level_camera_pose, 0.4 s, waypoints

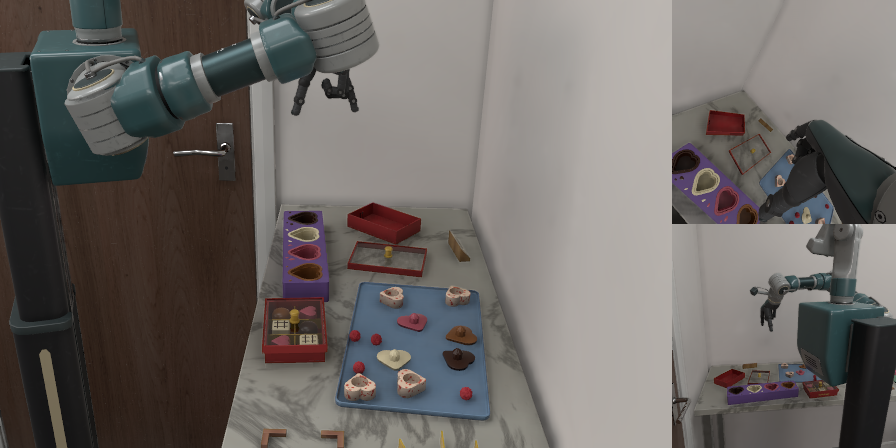R -13 374 1342, 0 100 0, 97 0 25, 70, tips 15 -12 123, 15 103 124, 6 44 75, -10 40 66, -21 39 60. Base. Camera 716, 1 42 91, 100 -1 0
R497594586500600500597500525070t500500500i500500500m500500500r500500500l500500500 B500500500

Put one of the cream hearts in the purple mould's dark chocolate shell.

R508603579500600499600500501044t500519502i500483501m500500499l501500500 B500499500
